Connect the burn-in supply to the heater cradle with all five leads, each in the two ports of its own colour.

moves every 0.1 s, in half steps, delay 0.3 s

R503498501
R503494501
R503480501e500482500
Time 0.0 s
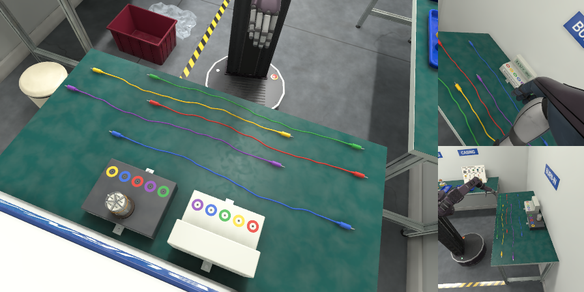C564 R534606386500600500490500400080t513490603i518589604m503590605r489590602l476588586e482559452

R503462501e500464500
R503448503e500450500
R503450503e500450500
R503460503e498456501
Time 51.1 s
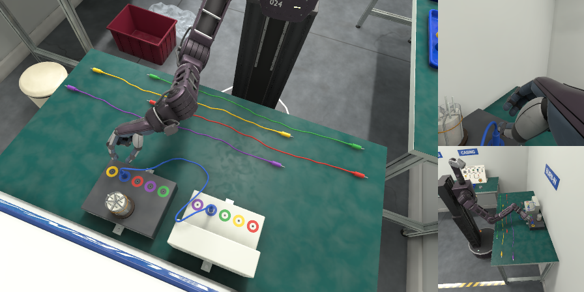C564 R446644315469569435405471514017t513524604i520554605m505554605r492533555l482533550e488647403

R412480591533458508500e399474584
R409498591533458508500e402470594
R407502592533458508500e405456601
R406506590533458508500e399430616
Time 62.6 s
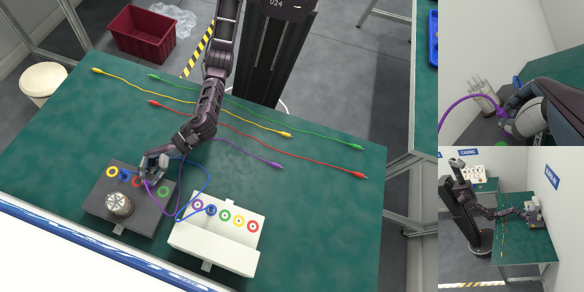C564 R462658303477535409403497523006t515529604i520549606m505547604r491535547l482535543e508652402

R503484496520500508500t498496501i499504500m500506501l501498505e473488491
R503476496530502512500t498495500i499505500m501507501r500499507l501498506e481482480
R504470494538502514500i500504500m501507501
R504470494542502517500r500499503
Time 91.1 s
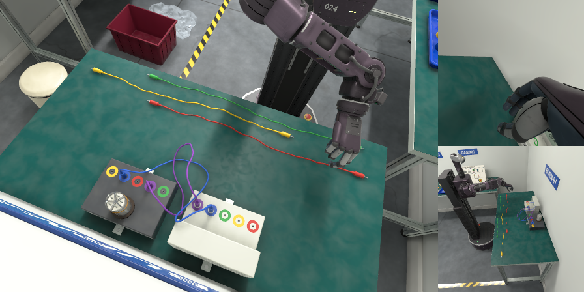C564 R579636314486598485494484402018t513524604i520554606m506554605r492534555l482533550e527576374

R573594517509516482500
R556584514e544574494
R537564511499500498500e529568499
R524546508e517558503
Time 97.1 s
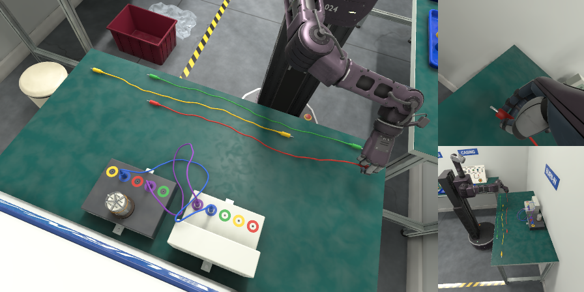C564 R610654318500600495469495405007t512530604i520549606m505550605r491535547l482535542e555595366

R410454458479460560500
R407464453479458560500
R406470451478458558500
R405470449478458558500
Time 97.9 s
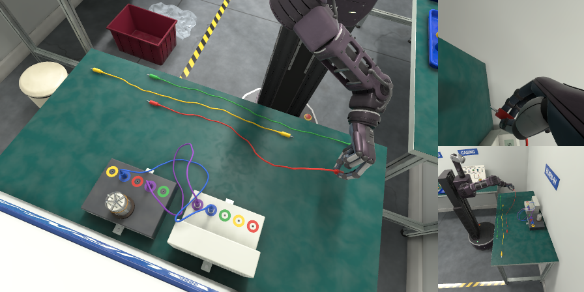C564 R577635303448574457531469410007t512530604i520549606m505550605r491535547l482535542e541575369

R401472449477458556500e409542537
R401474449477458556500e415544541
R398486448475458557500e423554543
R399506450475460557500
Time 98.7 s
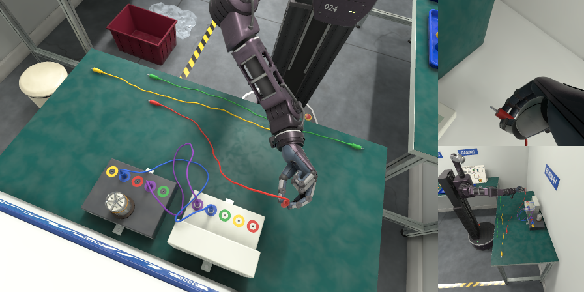C564 R539627282451512414586495450007t512530604i520549606m505550605r491535547l482535542e512587382

R489532496
R497514499
hold
hold
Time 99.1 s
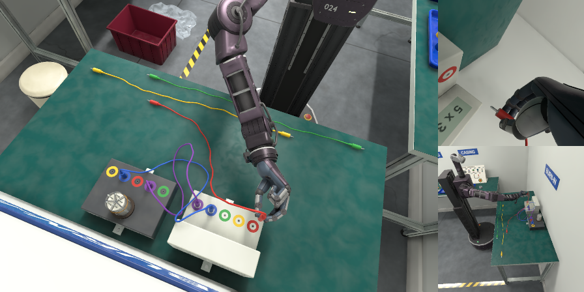C564 R530637278454507411589500454007t512530604i519549605m506550605r492536547l482535542e511599383

hold
hold
hold
R504498503
R505496502
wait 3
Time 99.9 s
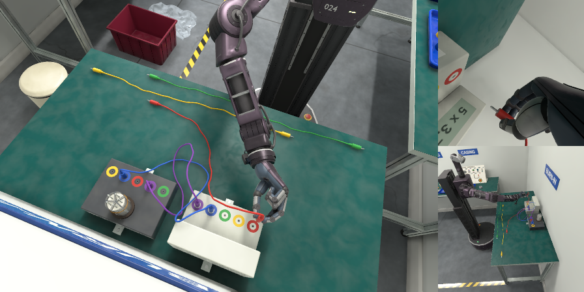C564 R530638278454507411589500454007t512529604i519549605m506550605r492536547l482535542e511601383

R503512501
R503528501500498500500
R503544501499498498500t502521491m499490495e517528494
R503552501e519534497
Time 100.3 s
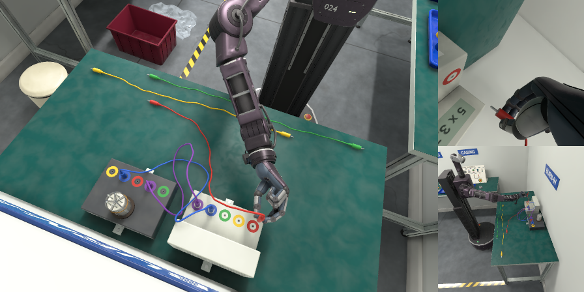C564 R530638278454507411589500454007t512529604i519549605m506550605r492536547l482535542e511601383

R503550501e521536496
R503548501e522534495
R501536502e517530498
R503528501e516522496
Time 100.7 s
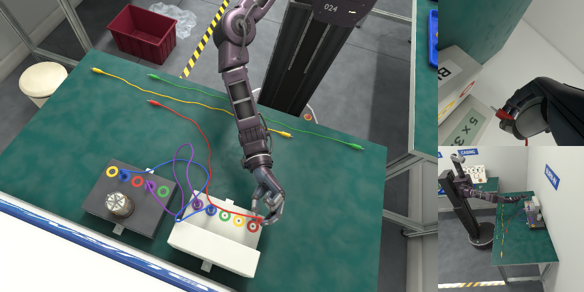C564 R530647277455507411589499455007t512529604i519549605m505550605r492536547l482535542e514606382

R501520502
R501514502
R504512503
R503510501
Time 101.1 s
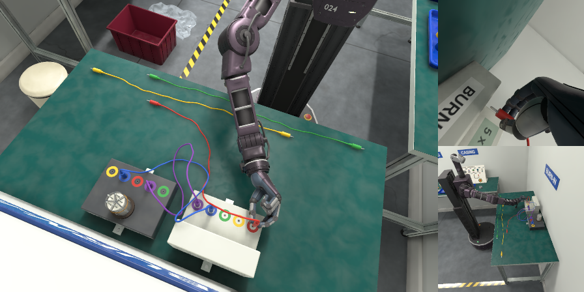C564 R530654277455507411589499455007t512529604i519549605m505550605r492536547l482535542e517612382

R503506501
R501506502
hold
hold
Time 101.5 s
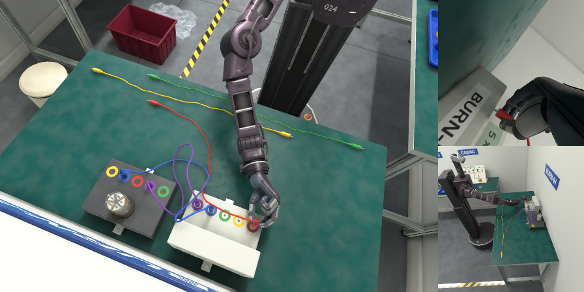C564 R530656277455507411589499455007t512529604i519549605m505550605r492536547l482535542e519614381

R501500502500500500500
hold
hold
R501504502504500498500
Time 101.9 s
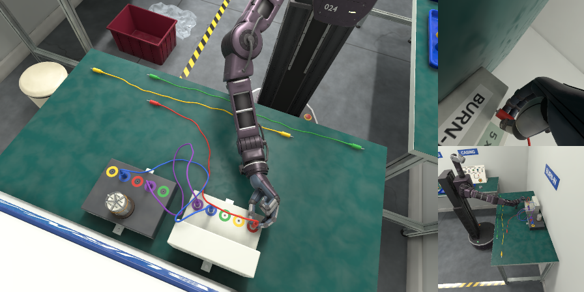C564 R530657277455507411589499455007t512529604i519549605m505550605r492536547l482535542e520614381

R501506502507500496500
R501510502509500496500
R501514502507500496500
R501514502505500497500
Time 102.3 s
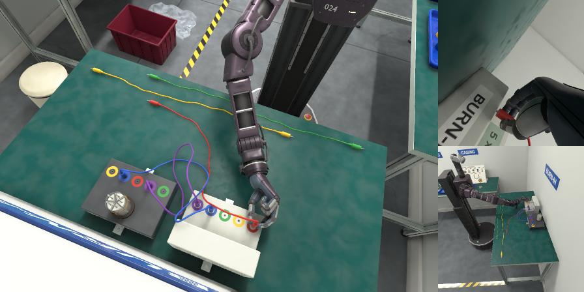C564 R530657277455508411589498455007t512530604i519549605m505550605r492536547l482535542e520614381

hold
hold
hold
R501502502t502511497i500493498m500495498
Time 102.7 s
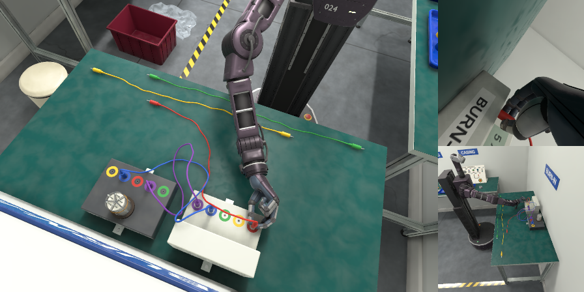C564 R530658277456512411589498455007t511530604i519549605m505550605r492536547l482535542e520614381

R501496502502500499500t501500500i500499500m500499500
R501492502507504492500t500498500i500502500m500502500
R502486499512510480500t500497500i499504500m500504500
R502480499518516469500
R504474498520518461500
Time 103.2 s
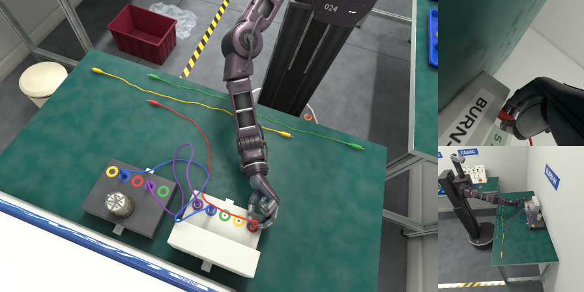C564 R530658277456513411589498455009t511528604i519549606m505550605r492536547l482535542e519614381

R504474500523520457500t501499500i500501500r500500501l500499501
R502474499525522456500t501499500i501501500r500498505l500498504e496448488
R502476499525522456500r500499504l500499503e502444486
R499474498525522456500t501499500r500498506l501499505e505444484
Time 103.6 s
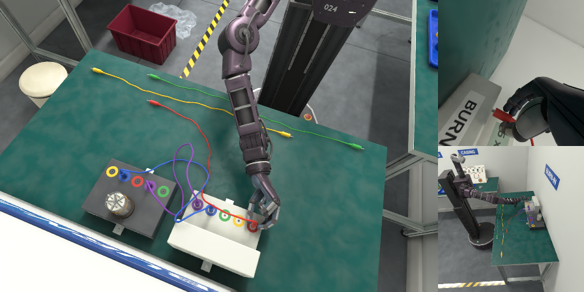C564 R530656277452530418584487447015t511526604i518553606m505554605r492536547l482535542e517610381

R499478498520518461500e507452487
R499482498516514470500r500499504l501499503e510460488
R502490499511510481500e509478491
Ri501500499l500500502
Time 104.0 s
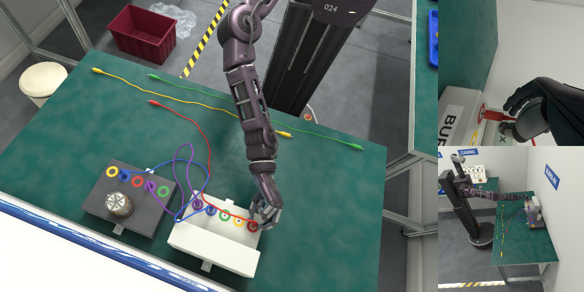C564 R530652277454556431570475433016t512525604i519554606m505554605r492535551l482533546e517600379

Rl500500501
hold
hold
hold
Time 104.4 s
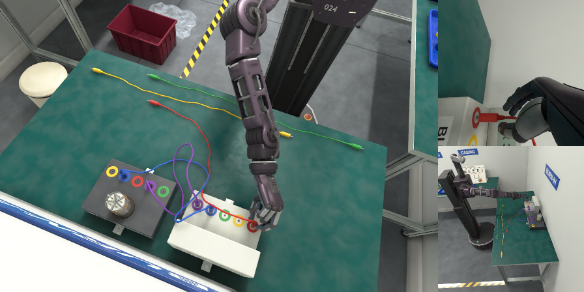C564 R530651277458568439560471426017t512525604i519554606m505554605r492534555l482533549e518595377

hold
R502500504
hold
R501500502
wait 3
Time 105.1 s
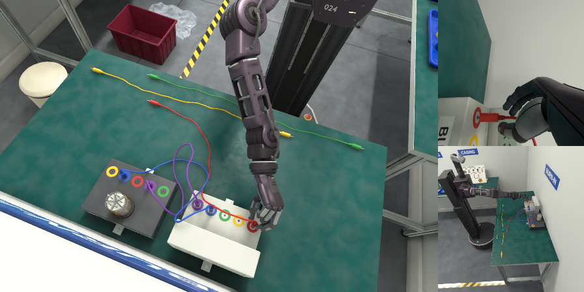C564 R530651277458568439560471426017t512525604i520554605m505554605r492534555l482533550e518595378

R501500502t500504500i500497500m500496500
R501502502
Rt500504500i500497500m500496500
R503502501t500504500i500496500m500495500
Rt500504500
Rt500504500i500496500m500495500
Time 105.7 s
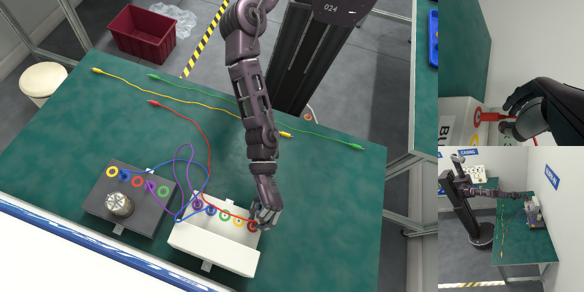C564 R529651277458568439560471426012t512527604i520552605m505551605r492534555l482533550e518596378

Rt500504500i500496500m500495500
R504500503t500499500i500496500m500495500
R501506502i500496501m500494500
R501512502i500496500m500493499
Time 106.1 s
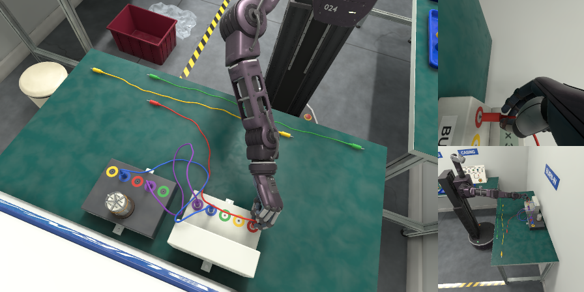C564 R530652277458568439560471426004t512531604i520548605m506547605r492534555l482533550e518596378

R500520500i500496500m500497499
R501528502t502511497i498495497m499494496r500500499
R499536503t503519493i497492496m498491494r500500498l500500498
R499536503t506525490i496487494m498488493l501500498
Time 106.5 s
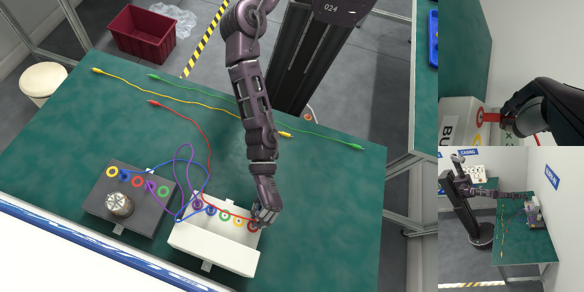C564 R530652277458567439561471426002t512530605i521545606m506543607r492534555l482533550e518597378

R498534501r500500497
Rt508520492l501500498
R497528499m499486492r500500498
Rr500500498l500500498
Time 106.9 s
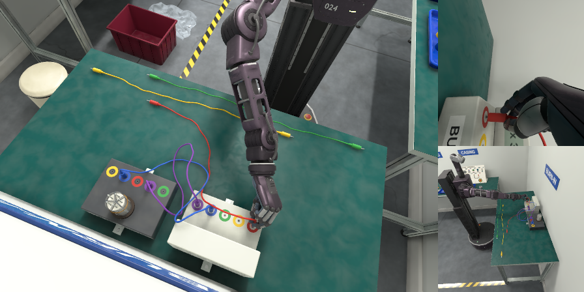C564 R530654277458567438560470426000t506534603i521546606m505544606r492534554l482533548e519600378

hold
Rr500500498l500500498
R499510503t508514495i495489496m499488494r500500498
R501496502t508511496i495490496m499489494r500500498l500501498
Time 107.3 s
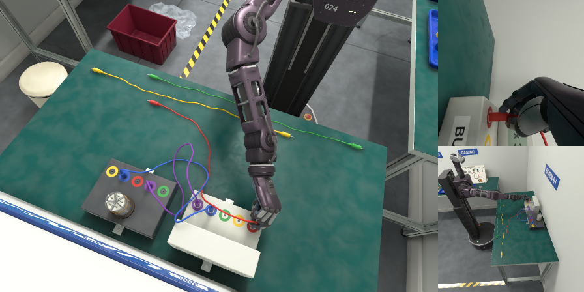C564 R530656277458567438560470426000t506536602i523546606m505545607r492534551l483533546e519602378

R501486502t508508498i496491497m499490495r500501498
R501478502t507507498i497491497m500491495
R501476502t507505499i497493497m500492496l500501499
R502478504t505504499i497493498m500494497r499501500l500501500
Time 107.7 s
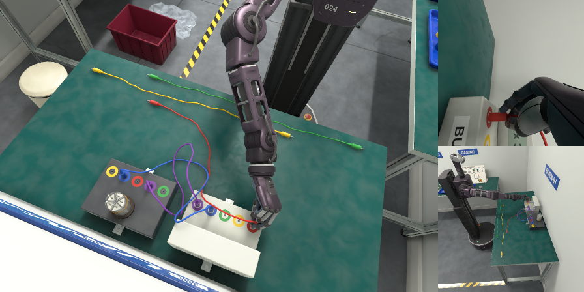C564 R530656277459568439561470426000t506536603i522547606m505545607r492533549l482533544e519601378

R502484504t503506499
Rt501504499i499495499m500498499r500501501l500500501
Rr500500502l500500502
R504496503t501505499
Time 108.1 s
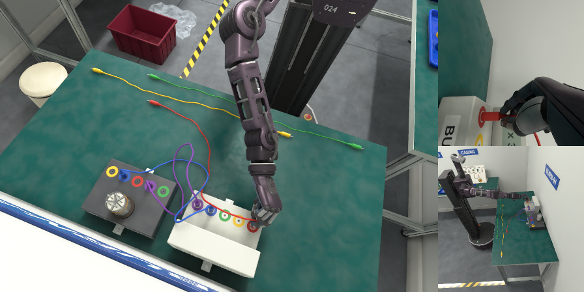C564 R529653277458568439560471426000t512533604i521546606m505541605r492535548l482534543e518598378

hold
hold
hold
R504494503i498494498m500497499r500500501l501499501
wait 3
R504498504i498495498m500498498
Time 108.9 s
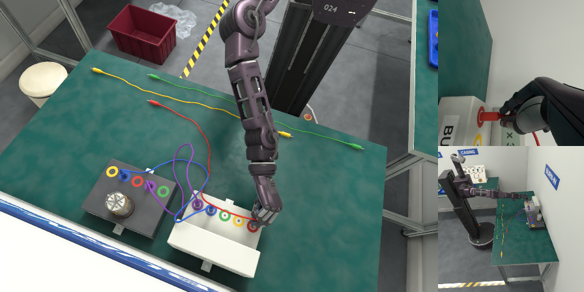C564 R529652277458568439560471426000t512533605i521546606m505541606r491535550l482534546e518597378

R504500504t500500499i499501499m500504499r500500502l500500501
Rt500494500i500508500m500511500r500499504l500499503
Rt500492500i501508499m500513500r500499504l500499503
R506490508t500492500i500508499m500512500
R511482512t500496500i499504500l500500501
R514470520i499501500m500502500
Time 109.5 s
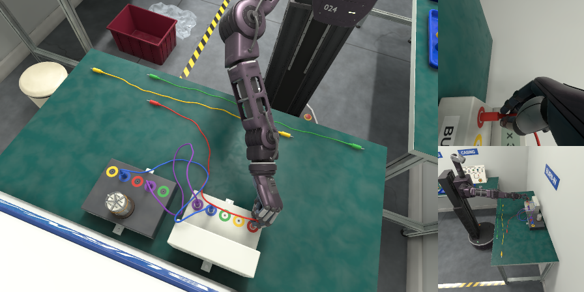C564 R530653277458568439560471426001t512532605i521548606m506544605r492534553l482533547e518597378

R521458528e482448509
R523442537m500499500
R523426542e472432521
R520420539m500499500
